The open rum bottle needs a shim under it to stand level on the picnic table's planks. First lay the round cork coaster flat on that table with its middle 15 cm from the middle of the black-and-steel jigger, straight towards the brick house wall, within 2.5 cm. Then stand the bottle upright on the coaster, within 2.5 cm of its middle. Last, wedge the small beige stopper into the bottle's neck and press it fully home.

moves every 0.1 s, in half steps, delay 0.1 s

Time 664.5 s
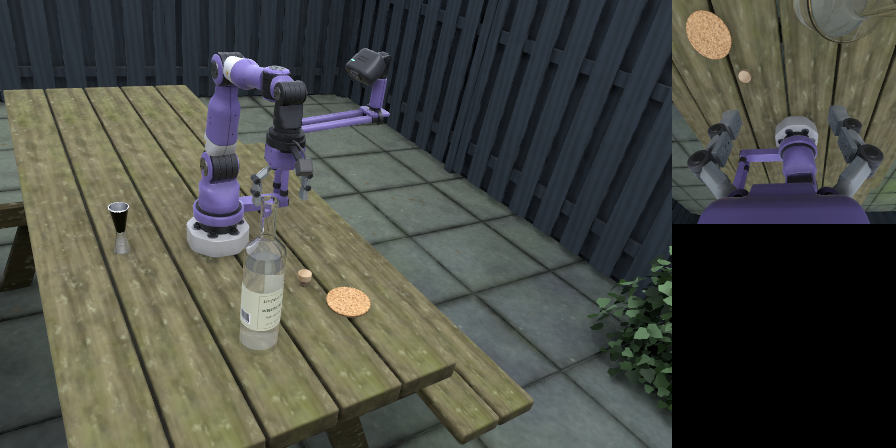C531 R489619465500600500412500453082

hold
R508510501500492500500
R521524506500482500500
R539540507500468500500
R559554505500454500500
R571564506500448500500
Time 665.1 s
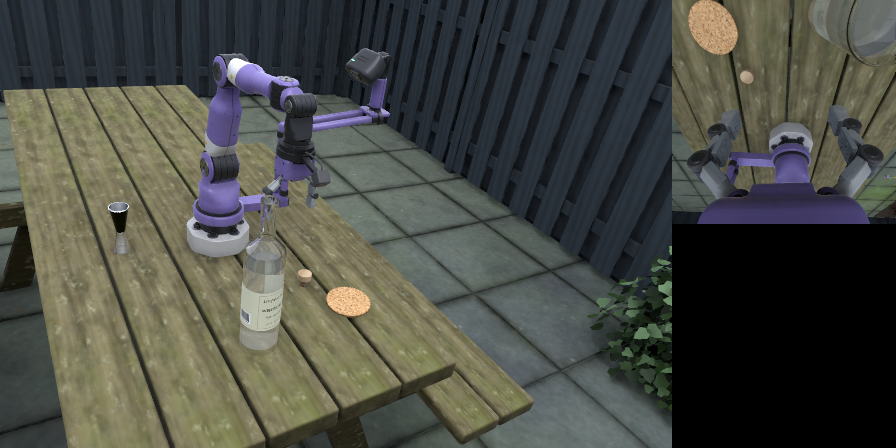C531 R495626466500600500422500437082

R579568505502448500500
R581568507502448500500
R582570509500450500500
R580572513500452498500
R579574517500452498500
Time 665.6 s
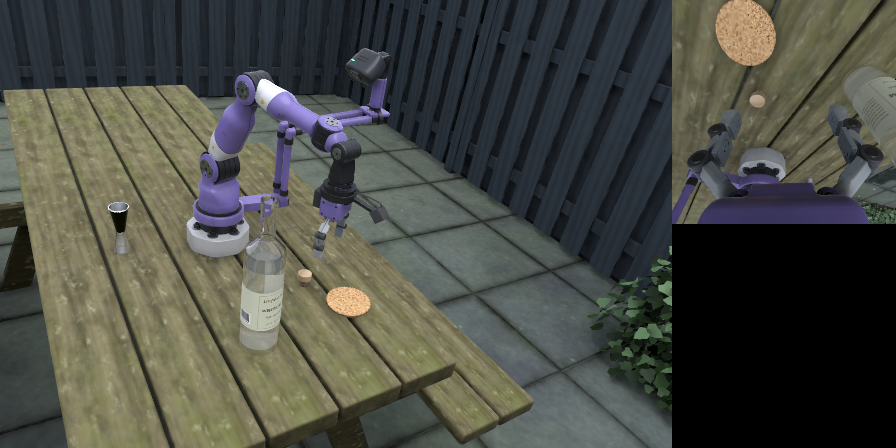C531 R517645468498600501460500408082

R573574522500454498500
R570576526500456498500
R564576531500458498500
R554574534500460500500
R542560529500468500500
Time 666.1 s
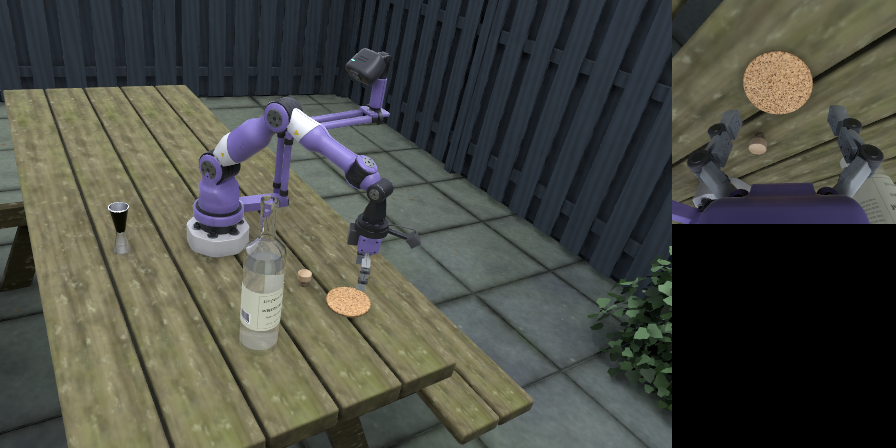C531 R536666475497600500502500400082

R531544523500476498500
R518526514500486498500
hold
hold
R502502500
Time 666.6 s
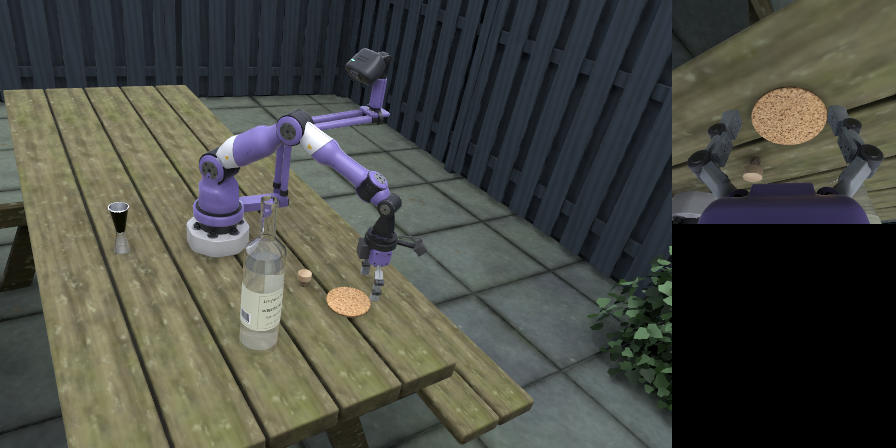C531 R541674479497600499517500401082

R504514498
R504526496500500498500
R505532495
R505534495
R504530498
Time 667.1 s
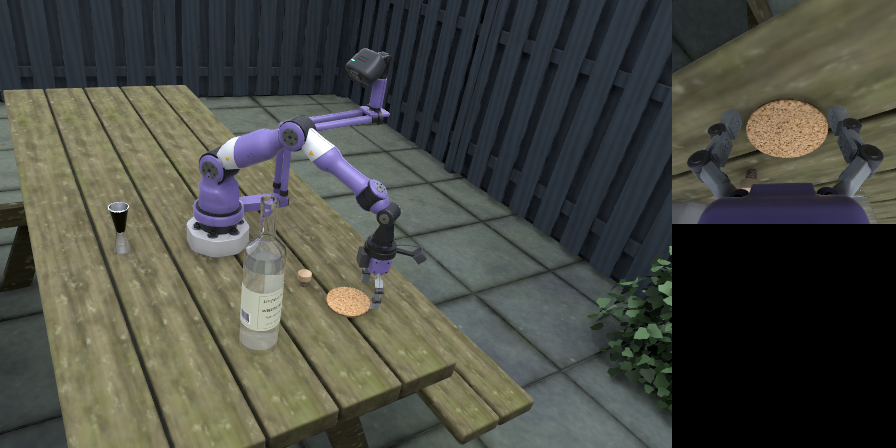C531 R542680479498600499517500401082

R498524498
R489512491500504500500
R480504482500512500500
R473500479500516500500
R469500477500516500500
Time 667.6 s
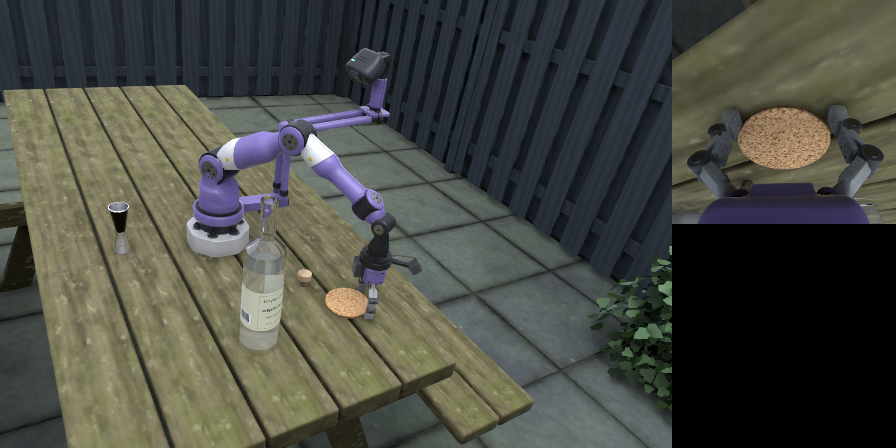C531 R539685476498600500511500401082

R471498475500516500500
R469500475500518502500
R465500476500518502500
R461500474500516500500
R450500470500518500500
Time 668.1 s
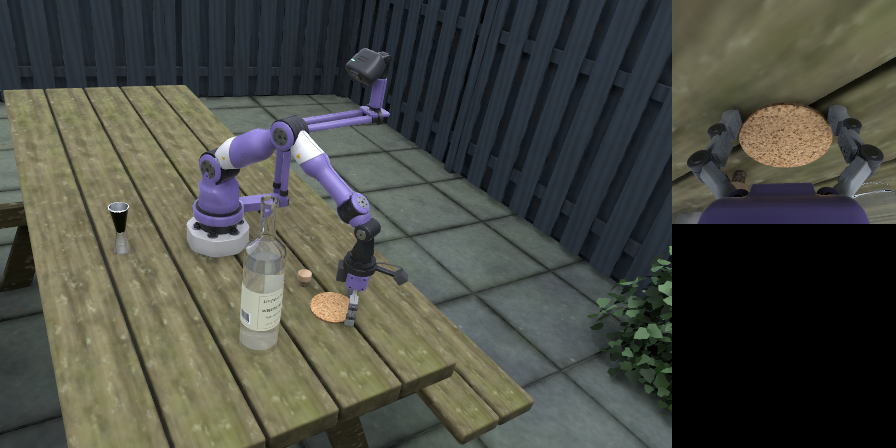C531 R530684469497600500495500400082

R438500469500518502500
R425500475500512502500
R412500484
R407502499498490500500
R407502513498478498500
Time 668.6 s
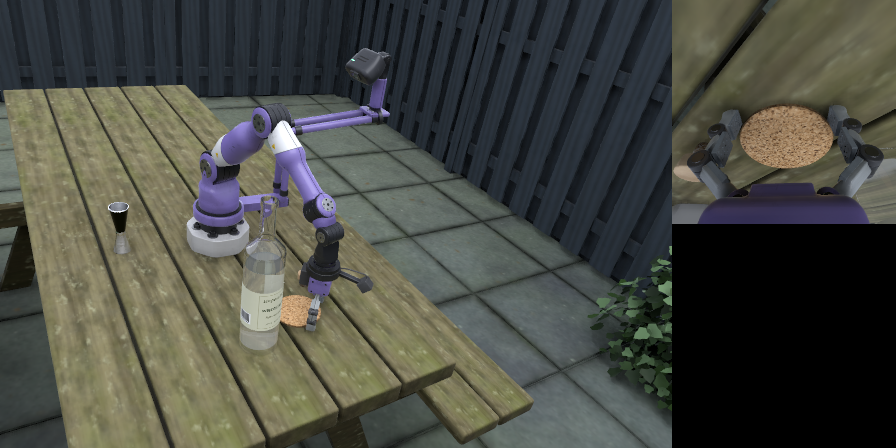C531 R510685463498600501485500401082

R408500523500470498500
R410500527500466498500
R411502529500466498500
R409500529502468498500
R408500525502472496500
